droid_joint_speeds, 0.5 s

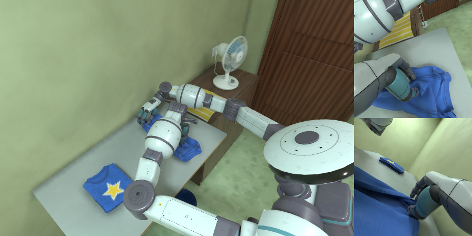R joints 108 34 -62 52 -50 69 105, 957 -168 34, 10 48 -87, 18 86 49, 27, tips 21 34 153, 30 82 155, 6 80 155. L joints 121 14 -81 93 84 -81 5, 681 -170 42, -9 32 -94, -27 90 33, 28, tips 22 -34 153, 30 -84 154, 6 -81 154. Torso joints 287. Camera 267 518 970, 40 -61 -69, -84 -54 0

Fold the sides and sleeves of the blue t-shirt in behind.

[0.11, -0.01, -0.12, 0.01, -0.14, 0.04, 0.12, 0.68, 0.000, 0.000, 0.000, 0.000, -0.002, 0.001, 0.000, 0.006, -0.001, -0.06, 0.06, 0.05, 0.08, -0.06, 0.13, 0.00, 0.69, 0.000, -0.002, 0.000, 0.000, 0.002, 0.000, 0.000, -0.003, 0.000, 0.000]
